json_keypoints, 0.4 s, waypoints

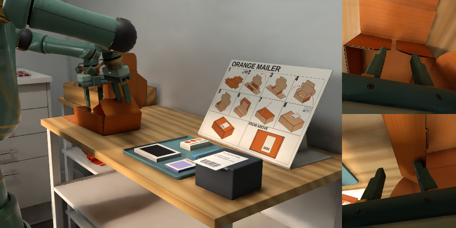R 506 -38 130, 27 0 -96, -3 100 -1, 53. L 502 197 78, 5 0 -100, 100 0 5, 45. Base. Camera -161 -1230 375, 58 79 -22, 80 -59 0
{"right": {"points": [474.0, -38.2, 245.6, 507.2, -74.9, 130.3, 504.9, -1.6, 129.6]}, "left": {"points": [496.0, 197.3, 197.8, 534.8, 197.1, 79.7, 470.1, 197.1, 76.2]}, "base": [0.0, 0.0, 0.000]}

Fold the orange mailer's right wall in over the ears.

{"right": {"points": [459.6, -24.9, 213.1, 510.0, -75.0, 103.7, 506.2, 27.2, 103.0]}, "left": {"points": [496.1, 198.1, 190.4, 534.8, 197.8, 72.1, 469.2, 197.8, 68.9]}}
